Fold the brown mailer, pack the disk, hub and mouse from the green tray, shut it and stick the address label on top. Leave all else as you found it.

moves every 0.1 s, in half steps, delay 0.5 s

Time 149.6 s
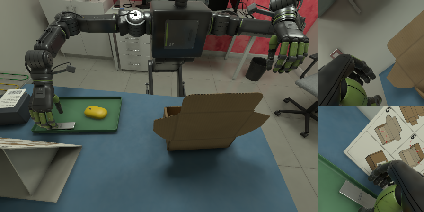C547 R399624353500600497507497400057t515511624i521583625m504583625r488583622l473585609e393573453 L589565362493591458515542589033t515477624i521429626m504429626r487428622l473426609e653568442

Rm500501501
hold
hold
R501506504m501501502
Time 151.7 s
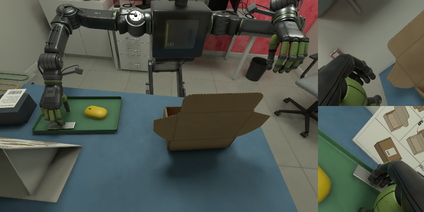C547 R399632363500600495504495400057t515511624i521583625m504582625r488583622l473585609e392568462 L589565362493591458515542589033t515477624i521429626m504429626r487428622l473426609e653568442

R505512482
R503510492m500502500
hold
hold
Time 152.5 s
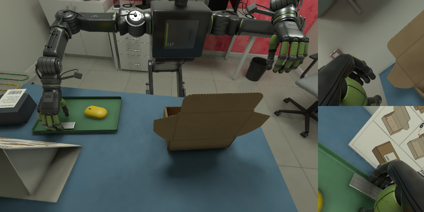C547 R400632356500600496501496400056t515511624i521582625m504581625r488583622l473585609e392572456 L589565362493591458515542589033t515477624i521429626m504429626r487428622l473426609e653568442

R538490501
R542494502
R542500502m500499500
R536506503
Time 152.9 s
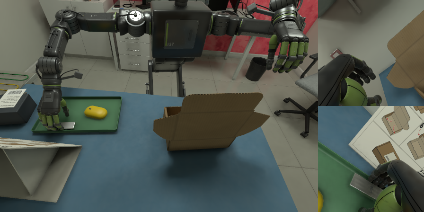C547 R401632356500600496501496400056t515511624i521582625m504582625r488583622l473585609e392572456 L589565362493591458515542589033t515477624i521429626m504429626r487428622l473426609e653568442

R520506503
R507504505
R501504506m500501500
R501504508
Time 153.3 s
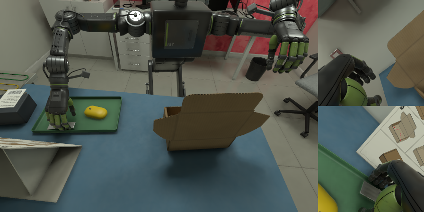C547 R409631356499600496501496400057t515511624i521583625m504584626r488583622l473585609e392572455 L589565362493591458515542589033t515477624i521429626m504429626r487428622l473426609e653568442

R500502512
R500504516
hold
Rm500498500
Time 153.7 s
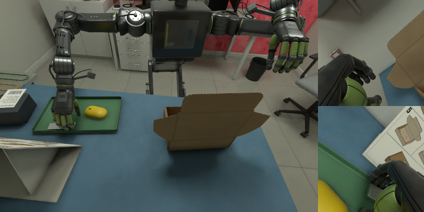C547 R412633357500600496501496400057t515511624i521583625m504582625r488583622l473585609e392572455 L589565362493591458515542589033t515477624i521429626m504429626r487428622l473426609e653568442

Rm500497500
hold
R498502502504500499500m500497500
R496502497506494499500m500497500
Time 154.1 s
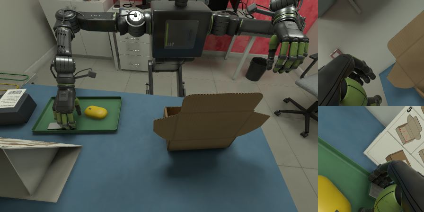C547 R412633359499600495501495400058t515511624i521583625m504585625r488583622l473585609e392571457 L589565362493591458515542589033t515477624i521429626m504429626r487428622l473426609e653568442

R497502493506488501500
hold
R498504500502494500500
R493504509500484500500m500500501
R489502519500472498500m500501500
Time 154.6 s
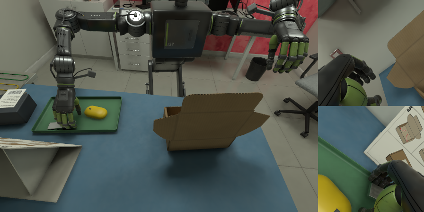C547 R412633359500600496502496400057t515511624i521583625m504583625r488583622l473585609e392571456 L589565362493591458515542589033t515477624i521429626m504429626r487428622l473426609e653568442

R487500522500468500500
R485498520500468500500m500501500
R483498520500468500500
R485498518500468500500
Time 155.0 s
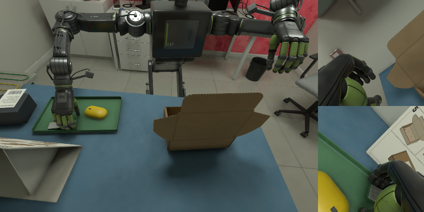C547 R411634359500600499512499401056t515511624i521583625m504581625r488583622l473585609e392572455 L589565361493591458515542589033t515477624i521429626m504429626r487428622l473426609e653568442

R492498511500480500500
hold
hold
hold
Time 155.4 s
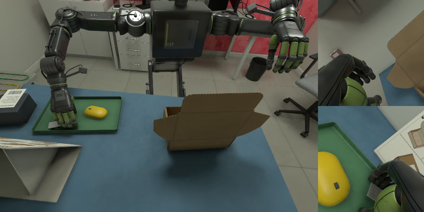C547 R408634363500600499536499407057t515511624i521583625m504583625r488583622l473585609e392570458 L589565362493591458515542589033t515477624i521429626m504429626r487428622l473426609e653568442

R485496492498506500500
R470494482496512499500
R463496479498510500500
R462500480
R475502488
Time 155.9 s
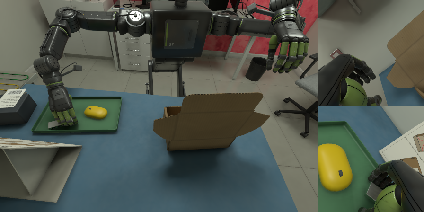C547 R407635365500600499544499410057t515511624i521583625m504583625r488583622l473585609e392570458 L589565362493591458515542589033t515477624i521429626m504429626r487428622l473426609e653568442

R492502497t500505500i500495500m500495500r500495500l500495500
R502500500
R504500499t500505500i500495500m500495500r500495500l500495500
Rt500504500i500495500m500495500r500495500l500495500
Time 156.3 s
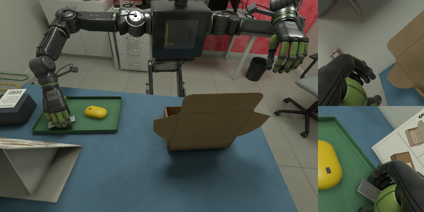C547 R401634361501600498538497408057t515511624i521583625m504583625r488583622l473585609e392571456 L589565362493591458515542589033t515477624i521429626m504429626r487428622l473426609e653568442

R502500498t500504500i500495500m500495500r500495500l500495500
R503500496t500504500i500495500m500495500r500495500l500495500
R503500496t500505500i500495500m500495500r500494500l500495500
R503498496t500505500i500495500m500495500r500495500l500495500
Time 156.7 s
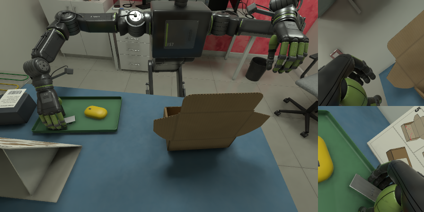C547 R398635360501600498538498408049t515514624i521579625m504579625r488579622l473581609e392573454 L589565362493591458515542589033t515477624i521429626m504429626r487428622l473426609e653568442

Rt500505500i500495500m500495500r500494500l500495500
Rt500505500i500495500m500495500r500494500l500495500
Rt500505500i500495500m500494500r500494500l500495500
Rt500501500i500495500m500494500r500497500l500495500
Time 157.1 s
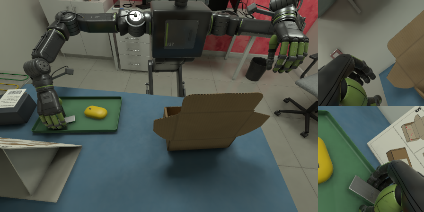C547 R398635359501600498538498408041t515516624i521573625m504573625r488573622l473575609e392573454 L589565362493591458515542589033t515477624i521429626m504429626r487428622l473426609e653568442

R502498500t500505499i500499499m500499499l500495500
R502492500t500510498i500498499r500498499
R502482500t501515497i500496499m500499499
R502458500i500494499m500497499
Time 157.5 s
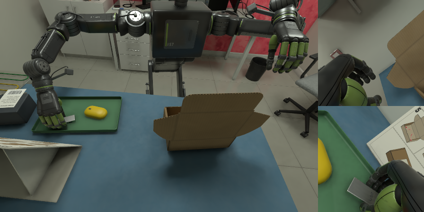C547 R398635359501600498538498408032t515520625i521567625m504567626r488566622l473568609e392573453 L589565362493591458515542589033t515477624i521429626m504429626r487428622l473426609e653568442

R502442500m500496499
R502458502t499512498i500492498
R502482502
hold
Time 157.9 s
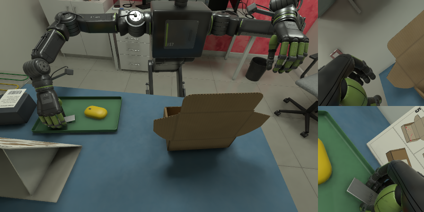C547 R398634358501600498538498408031t515520625i521566625m504566625r488565622l473563609e392573453 L589565362493591458515542589033t515477624i521429626m504429626r487428622l473426609e653568442

hold
R537472497500492500500
R575450497500482500500
R604452497500476500500
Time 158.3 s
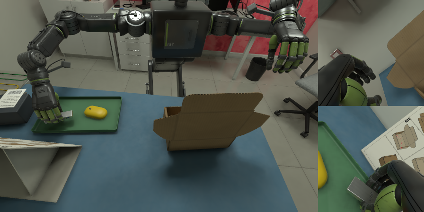C547 R399626358501600498538498408030t516522624i521567626m504566626r488565622l473562609e392572455 L589565362493591458515542589033t515477624i521429626m504429626r487428622l473426609e653568442

R618468497500474500500
R624478495500472500500
R622478495500470500500
R624476495500470498500e512516443
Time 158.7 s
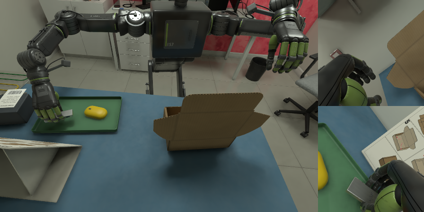C547 R401624358501600498540497408030t515521625i521566625m504566625r488565622l473562609e392572454 L589565362493591458515542589033t515477624i521429626m504429626r487428622l473426609e653568442

R622478495500472498500e517510438
R622478495500472500500e524514431
R624478497500470500500e531516424
R624476497500470498500
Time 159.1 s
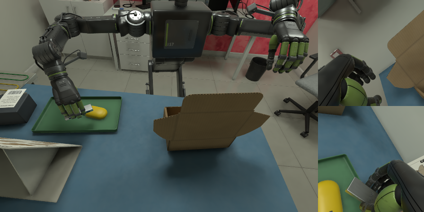C547 R429616357501600498559498420030t515521625i521566625m504566625r488565622l473562609e394576446 L589565362493591458515542589033t515477624i521429626m504429626r487428622l473426609e653568442

R622478495498472500500
R622484495498472500500
R621488499500472498500
R621492499500472498500
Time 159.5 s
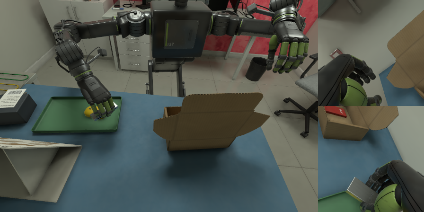C547 R455612355501600499576498434030t515521625i521566625m504566625r488565622l473562609e399579431 L589565362493591458515542589033t515477624i521429626m504429626r487428622l473426609e653568442

R621496499500472500500e575504426
R623498499498472500500e583500429
R621496499498474500500e586496436
R621500501500474500500
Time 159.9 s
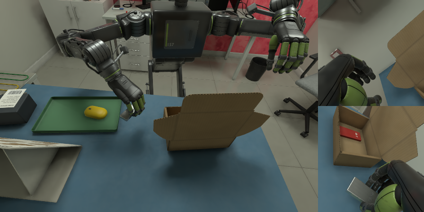C547 R482608354502600499588498453030t515521625i521566625m504566625r488565622l473562609e411581413 L589565361493591458515542589033t515477624i521429626m504429626r487428622l473426609e653568442

R621496501498472498500
R619498499498472498500
R615502498498474498500t499513497
R599528500498478500500
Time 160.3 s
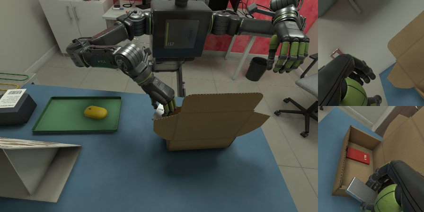C547 R509608353502600499596498472030t515521625i521566625m504566625r488565622l473562609e429582397 L590565361493591458515542589033t515477624i521429626m504429626r487428622l473426609e653568442

R575560499498484500500e574522488
R539594497500490498500e536542501
R510606497
R496584499
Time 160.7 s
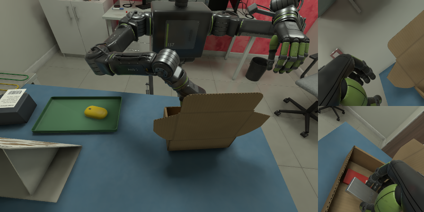C547 R536608352502600500600498493030t515521625i521566625m504566625r488565622l473562609e453582387 L590565361493591458515542589033t515477624i521429626m504429626r487428622l473426609e653568442

R496548501
R496520501
R498504502498502500500
hold
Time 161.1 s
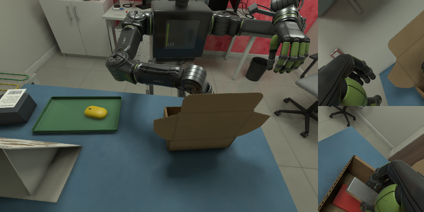C547 R550623352502600501600498504030t515521624i521566625m504566626r488565622l473562609e463590386 L590565362493591458515542589033t515477624i521429626m504429626r487428622l473426609e653568442

hold
Rt499510499i499495499m500497499
Rt500503500i500498500m500499500r500499500
Rt500499500i500501500m500501500r500501500l500501500
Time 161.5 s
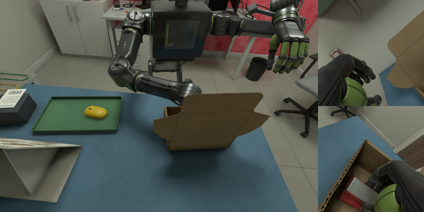C547 R550633351503600500600497504030t515521624i521566625m504566626r488565622l473562609e463593387 L590565362493591458515542589033t515477624i521429626m504429626r487428622l473426609e653568442

Rt500497500i500503500m500503500r500504500l500504500
Rt500495500i500505500m500505500r500506500l500506500
Rt500491500i500512500m500512500r500512500l499516500
Rt500490500i500509500m500509500l500513500
Rt500490500l500510500
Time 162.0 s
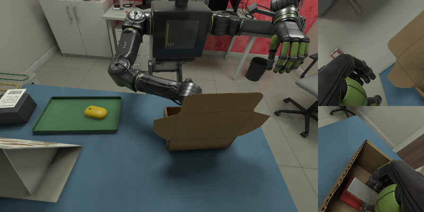C547 R550633351502600500600498503031t515521625i521566626m504566626r487565622l473562609e462593387 L590565362493591458515542589033t515477624i521429626m504429626r487428622l473426609e653568442

Rt500497500
hold
Rt500503500
Rt500504500
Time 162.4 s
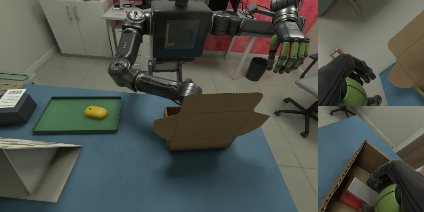C547 R550633351502600500600498503048t515514624i521577626m504577626r487577622l472577609e463593387 L590565362493591458515542589033t515477624i521429626m504429626r487428622l473426609e653568442

R498492502
R498468502t500503500
R498438502t500501500i500501499m500502499r500501499l500501500
R496408501i500501500
R486394502t500499500i500503500m500503500r500503500l500503500e495444491
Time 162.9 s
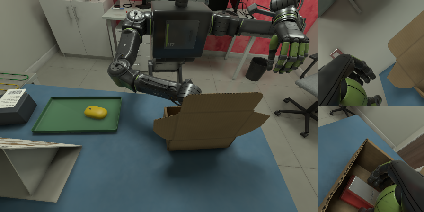C547 R550633351503600500600498503051t515512624i521578626m504578626r487578622l473580609e462594387 L590565362493591458515542589033t515477624i521429626m504429626r487428622l473426609e653568442

R449414505500512500500e456454500
R408450505500524500500t500497500i500503500m500503500r500503500l500503500e413476514
R384478506502528500500r500502500
R378490507502528500500t500496500i500503500m500503500r500503500l500503500
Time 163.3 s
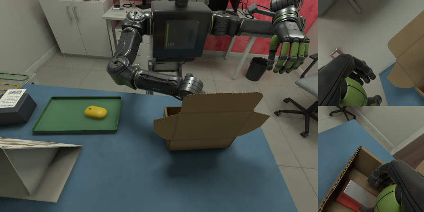C547 R550621351503600500600497503050t515514624i521579625m504579625r487579621l473581609e462588386 L590565361493591458515542589033t515477624i521429626m504429626r487428622l473426609e653568442

R378498507502530500500
R380498507500530500500t500497500i500503500m500503500r500503500l500503500
R380496507500530500500e406494561
R380496507502530502500t500497500i500503500m500503500r500503500l500502500e414492566
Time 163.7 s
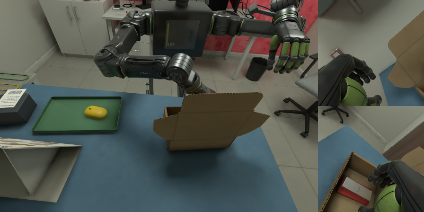C547 R536609352503600499600497492054t515512624i521582626m504582625r487582622l473584609e452582387 L590565362493591458515542589033t515477624i521429626m504429626r487428622l473426609e653568442

R380498507502528502500e419492573
R379502511500532500500t500496500i500503500m500503500r500503500l500502499
R382504521500546500500
R385508530502560502500t500497500i500503500m500503500r500504500l500504499
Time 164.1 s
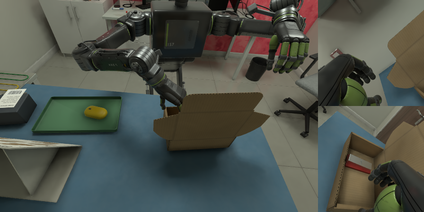C547 R510608353503600499595497469061t515509624i521585626m504585625r487585622l473588609e428583397 L590565362493591458515542589033t515477624i521429626m504429626r487428622l473426609e653568442

R388510535502568500500t500498500
R390512537500568500500t500497500i500503500m501503500r500503500l499506498
R389510539500568502500
R389510539502568502500t500497500i500503500m500503500r500503500l499504498
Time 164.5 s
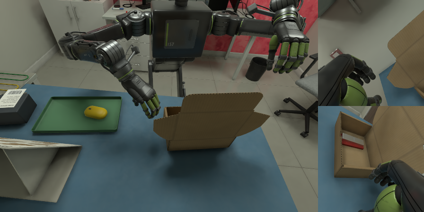C547 R483609356503600498584497446067t515506624i521588626m503588625r487588622l473588609e410581414 L590565361493591458515542589033t515477624i521429626m504429626r487428622l473426609e653568442

R388512536502568500500
R392518535500568500500t500496500i500503500m500504500r500503500l500503499
R417546527500568500500e495488550
R447568517502562500500i500502500m500502500
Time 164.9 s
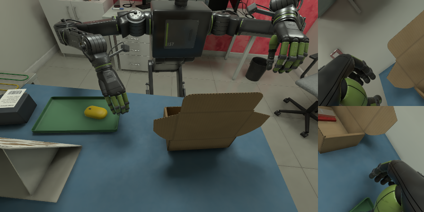C547 R458611363501600497548497412074t515503624i521591626m504591625r487592622l473592608e396577437 L589565362493591458515542589033t515477624i521429626m504429626r487428622l473426609e653568442

R477550507502538502500
R494518501500514502500
R502500500
hold
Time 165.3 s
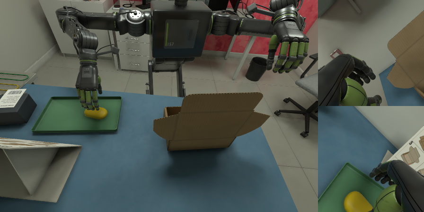C547 R433617372500600497491497400082t515498624i521595626m504595625r487595622l473595607e392570460 L589565362493591458515542589033t515477624i521429626m504429626r487428622l473426609e653568442

hold
hold
R504520499
R507542497
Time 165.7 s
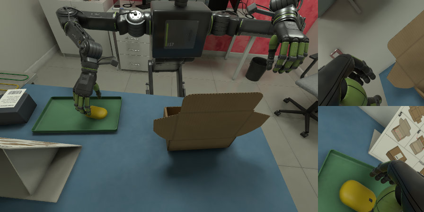C547 R429624372499600497474497404083t515497624i521596626m504596625r487596622l473596607e392570460 L589565362493591458515542589033t515477624i521429626m504429626r487428622l473426609e653568442

R505552497
R500546500
R500528502
R502508502
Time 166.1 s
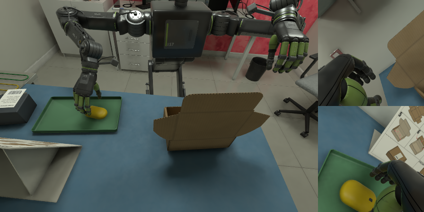C547 R430626372499600497474497403083t515497624i521596626m504596625r487596622l473596607e392570459 L589565362493591458515542589033t515477624i521429626m504429626r487428622l473426609e653568442

hold
Rt500505500i500496500m500495500r500496500l500496502
hold
Rt500505500i500496500m500495500r500495500l500496502
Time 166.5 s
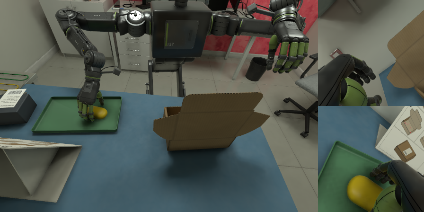C547 R430635372499600497474497403083t515497624i521596626m504596625r487596622l473596607e392572457 L589565362493591458515542589033t515477624i521429626m504429626r487428622l473426609e653568442

R500500500500500500500t500506500i500496500m500495500r500495500l500497501
Rt500506500i500496500m500495500r500495500l500496501
Rt500506500i500496500m500495500r500495500l500495500
Rt500506500i500496500m500495500r500495500l499498500
Rt500506500i500496500m500495500r500495500l499501499
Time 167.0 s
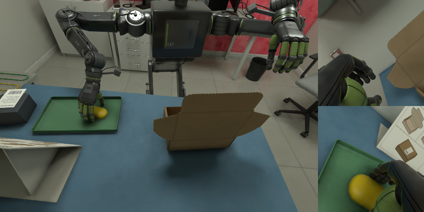C547 R430635372499600497474497403076t515500624i521592626m504591625r487592622l473593608e392572457 L589565362493591458515542589033t515477624i521429626m504429626r487428622l473426609e653568442

Rt500506500i500496500m500495500r500495500l499503498
Rt500506500i500496500m500495500r500495500l499503498
Rt501506501i500496500m500495500r500495500l499503498
Rt501506501i500495500m500495500r500495500l499508498
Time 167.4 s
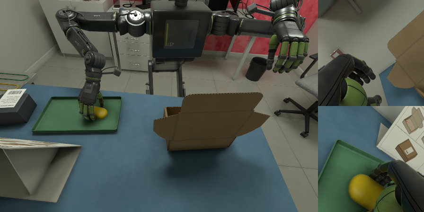C547 R430635372499600497474497403068t515504624i521588626m504586625r487587622l473585610e392572457 L589565362493591458515542589033t515477624i521429626m504429626r487428622l473426609e653568442

R500500500t501501500i500495500m500501500r500495500
Ri500499500m500501500r500498500
Rt500506500i500498500m500498500
Rt500513499i500496499m500496499r500499500
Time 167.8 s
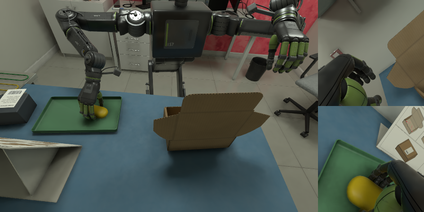C547 R430635372499600498474497403058t514508624i521582626m504580625r487580622l473582611e392572457 L589565362493591458515542589033t515477624i521429626m504429626r487428622l473426609e653568442

Rt501517499i500494499m500495499r500498499
hold
Rt501517499i500492499m500494499
hold
